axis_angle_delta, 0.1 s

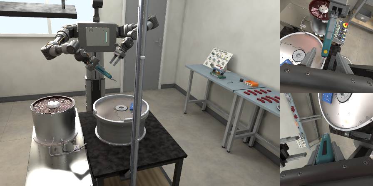R 526 -43 1183, -13 75 -64, 11 -63 -77, 34. L 511 50 1235, 11 -63 -77, -98 -18 0, 60. Base. Camera 2177 -345 1711, -86 33 -39, 34 94 6

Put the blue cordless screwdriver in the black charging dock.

right position: 0.0 0.1 0.1; rotation: 0.97 0.23 0.03 0.2; gripper: 0.0
left position: 0.0 -0.5 -0.7; rotation: 0.10 -0.06 0.99 0.1
